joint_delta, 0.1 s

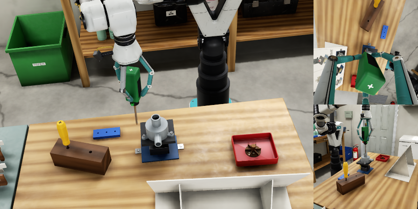R joints 132 42 -116 60 -68 104 33, 627 -330 298, 0 -1 -100, -94 33 0, 37, tips 0 -20 196, 24 13 199, -24 13 199. Torso joints 285. Camera 1637 -219 1198, -73 -3 -68, 4 100 -8

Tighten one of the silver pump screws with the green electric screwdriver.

R503458524528526505576485t500529489i451475476m550476474
